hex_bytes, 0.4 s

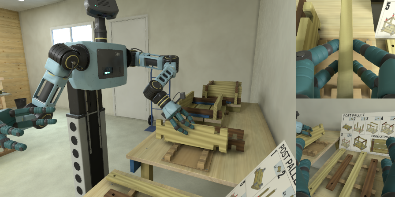R -286 157 430, 100 7 -2, -3 12 -99, 112, tips 19 -66 131, 19 66 131, -19 66 131, -19 -66 131. L 165 270 690, 66 67 -33, -45 0 -89, 11, tips 19 14 130, 19 -13 131, -19 -13 131, -19 14 130. Base. Camera 399, 0 20 98, 100 1 0

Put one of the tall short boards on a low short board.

7FE8047FF800800800000800800800800800800800800800800800800B156BE53C800800800FFE800800800800800800800800800800800800800800800
